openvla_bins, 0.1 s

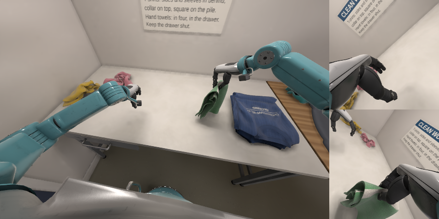R 248 -116 535, -3 59 81, -52 -70 49, 4, tips 9 28 124, 21 46 124, 3 49 126. L -152 -55 603, 2 47 88, -10 88 -46, 70, tips 15 -4 124, 21 -89 125, 4 -89 126. Base. Head 10 50. Camera 1397, 0 -64 -77

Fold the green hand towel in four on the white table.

132 125 131 129 135 138 0 128 128 128 128 128 128 128 128 128 128 128 128 128 128 128 187 128 128 128 128 128 128 128 128 128 128 128 128 128 128
